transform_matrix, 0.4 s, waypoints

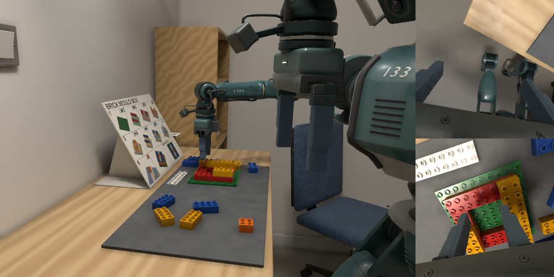R 418 -465 91, -1 0 -100, -35 -94 0, 42. L 350 226 272, 0 0 -100, 0 -100 0, 110. Base. Camera 499 632 368, -8 -98 -20, -100 8 2
right matrix: 0.937 -0.348 -0.009 0.418 -0.348 -0.937 -0.001 -0.465 -0.009 0.004 -1.000 0.091; gripper: 0.042
left matrix: 1.000 0.001 0.000 0.350 0.001 -1.000 -0.001 0.226 0.000 0.001 -1.000 0.272; gripper: 0.110
base: 0.000 0.000 0.000

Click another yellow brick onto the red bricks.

right matrix: 0.762 -0.647 -0.010 0.468 -0.647 -0.762 -0.001 -0.328 -0.007 0.008 -1.000 0.079
